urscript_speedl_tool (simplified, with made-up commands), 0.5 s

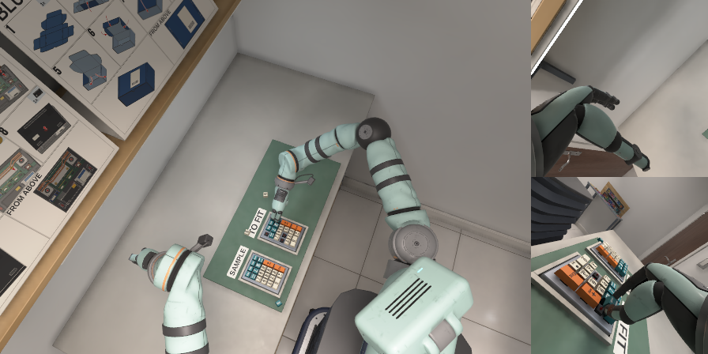R 12 1204 471, -11 96 -24, -39 -26 -88, 5, tips 13 26 104, 13 50 106, 6 37 58. L -244 811 204, 0 100 0, 92 0 -40, 81, tips 13 10 103, 18 -89 104, 3 -90 105. Base. Camera 2113, -2 89 46, 100 3 0

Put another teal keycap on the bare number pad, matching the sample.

right: speedl(in_tool([0.006, -0.008, 0.020, -0.01, -0.07, -0.01]), a=5)
right: rq_move(227)
right: set_thumb([0.001, -0.012, 0.003])
right: set_index([-0.001, 0.012, 0.003])
right: set_middle([0.000, 0.000, 0.000])
left: speedl(in_tool([0.000, -0.001, 0.000, 0.00, 0.00, 0.00]), a=5)
left: rq_move(0)
left: set_thumb([0.000, 0.000, 0.000])
left: set_index([0.000, 0.000, 0.000])
left: set_middle([0.000, 0.000, 0.000])
set_base([0.000, 0.000, 0.000])
